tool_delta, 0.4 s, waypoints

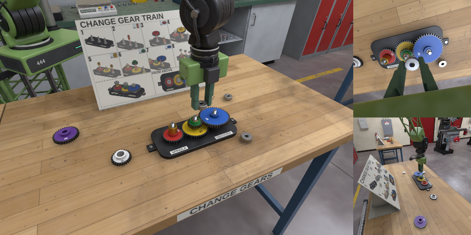R 62 331 475, 0 100 0, 90 0 44, 30. Base. Camera 1279, -1 61 79, 100 2 0

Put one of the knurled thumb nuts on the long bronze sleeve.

R501483513500500487470 B500500500
